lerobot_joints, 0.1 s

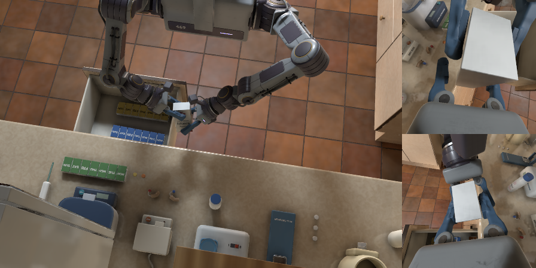R joints 143 -2 -5 111 -64 -12 92, 385 -29 393, 9 84 -54, 90 16 40, 35. L joints 124 27 44 120 -1 10 84, 403 -13 346, 38 -75 -55, -90 -16 -40, 72. Torso joints 666. Base. Camera 857 136 1602, -32 -7 -95, -17 98 -1
{"right_j1.pos": 143.3, "right_j2.pos": -1.6, "right_j3.pos": -5.1, "right_j4.pos": 111.4, "right_j5.pos": -64.0, "right_j6.pos": -12.4, "right_j7.pos": 91.6, "right_grip.pos": 48, "left_j1.pos": 124.2, "left_j2.pos": 27.5, "left_j3.pos": 43.7, "left_j4.pos": 119.8, "left_j5.pos": -1.2, "left_j6.pos": 9.9, "left_j7.pos": 84.1, "left_grip.pos": 99, "t1.pos": 666.3, "forward.pos": 0.0, "left.pos": 0.0, "turn_left.pos": 0.0}

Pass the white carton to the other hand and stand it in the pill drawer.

{"right_j1.pos": 143.3, "right_j2.pos": -1.6, "right_j3.pos": -5.1, "right_j4.pos": 111.4, "right_j5.pos": -64.0, "right_j6.pos": -12.4, "right_j7.pos": 91.7, "right_grip.pos": 0, "left_j1.pos": 124.8, "left_j2.pos": 28.8, "left_j3.pos": 43.0, "left_j4.pos": 120.8, "left_j5.pos": -1.4, "left_j6.pos": 9.6, "left_j7.pos": 83.3, "left_grip.pos": 99, "t1.pos": 666.3, "forward.pos": 0.1, "left.pos": 0.3, "turn_left.pos": 0.0}
